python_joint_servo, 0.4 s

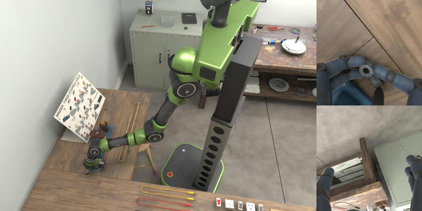R joints 53 -16 110 -38 -94 -52, 216 -531 848, 17 -37 -91, 98 12 13, 126, tips 0 -75 146, 12 74 147, -12 74 147. L joints 38 16 65 -17 -53 -147, 468 551 781, -6 -12 -99, 42 90 -14, 11, tips 0 14 126, 12 -15 130, -12 -14 130. Torso joints 708. Base. Camera -203 943 2175, 33 -57 -76, -87 -49 -1
right.servo_j([0.920, -0.282, 1.912, -0.668, -1.638, -0.914])
right.gripper.move(0.126)
right.move_thumb(0.000, -0.075, 0.146)
right.move_index(0.012, 0.074, 0.147)
right.move_middle(-0.012, 0.074, 0.147)
left.servo_j([0.669, 0.281, 1.142, -0.304, -0.933, -2.561])
left.gripper.move(0.011)
left.move_thumb(0.000, 0.014, 0.126)
left.move_index(0.012, -0.015, 0.130)
left.move_middle(-0.012, -0.014, 0.130)
torso.move(0.708)
base.move(0.000, 0.000, 0.000)

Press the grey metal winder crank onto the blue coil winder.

right.servo_j([0.921, -0.282, 1.913, -0.667, -1.638, -0.915])
left.servo_j([0.669, 0.270, 1.191, -0.296, -0.968, -2.574])
left.gripper.move(0.000)
left.move_thumb(0.000, 0.000, 0.119)
left.move_index(0.012, -0.001, 0.123)
left.move_middle(-0.012, -0.001, 0.123)
